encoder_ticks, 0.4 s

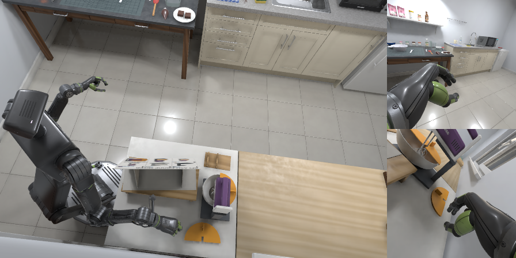R joints -17 23 67 115 19 -76 -4, 193 -676 922, -3 -29 -96, 64 -74 20, 26, tips 15 26 124, 23 67 125, 6 67 125, -10 40 66, -22 39 60. L joints -9 12 13 135 24 -58 43, 452 241 984, 58 -52 -63, -80 -53 -29, 26, tips 15 -26 124, 24 -67 125, 7 -67 126, -10 -40 66, -21 -39 60. Torso joints 451. Base. Camera 105 -762 2295, 37 27 -89, 70 -71 8
1850,2310,2811,3357,2269,1178,2004,26,15,26,124,23,67,125,6,67,125,-10,40,66,-22,39,60,1949,2184,2194,3587,2324,1394,2543,26,15,-26,124,24,-67,125,7,-67,126,-10,-40,66,-21,-39,60,451,0,0,2048

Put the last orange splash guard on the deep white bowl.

1950,2443,2700,3159,2184,1223,2027,26,15,26,124,23,67,125,6,67,125,-10,40,66,-21,39,60,1949,2184,2194,3587,2324,1394,2543,27,15,-26,124,23,-68,126,7,-67,126,-10,-40,66,-21,-39,59,451,0,0,2048
